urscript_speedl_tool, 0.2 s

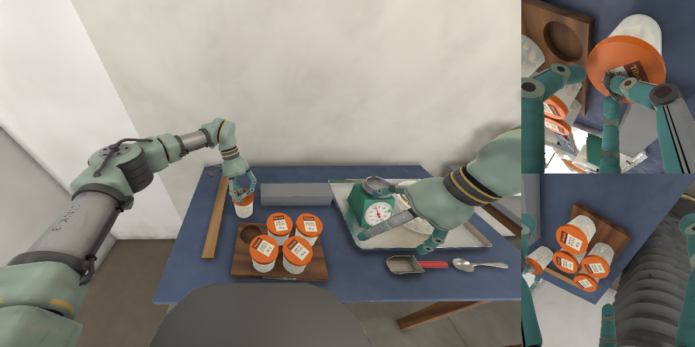R 290 346 229, -22 95 21, -13 19 -97, 142, tips 0 -83 146, 71 41 147, -71 41 146. L -61 475 444, 25 93 -28, -59 38 72, 25, tips 0 11 146, 30 -17 147, -15 -4 143. Base. Head 0 40. Camera 1369, 0 65 76, 100 0 0

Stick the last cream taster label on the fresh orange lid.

speedl(in_tool([0.000, 0.002, -0.001, 0.00, 0.00, 0.00]), a=5) # right
rq_move(0) # right
set_thumb([0.000, 0.000, 0.000]) # right
set_index([0.000, 0.000, 0.000]) # right
set_middle([0.000, 0.000, 0.000]) # right
speedl(in_tool([0.000, 0.000, 0.000, 0.00, 0.00, 0.00]), a=5) # left
rq_move(146) # left
set_thumb([0.000, -0.002, -0.006]) # left
set_index([0.039, -0.021, -0.004]) # left
set_middle([-0.022, -0.035, 0.015]) # left
set_base([0.000, 0.000, 0.00])
set_head([0.00, 0.00])
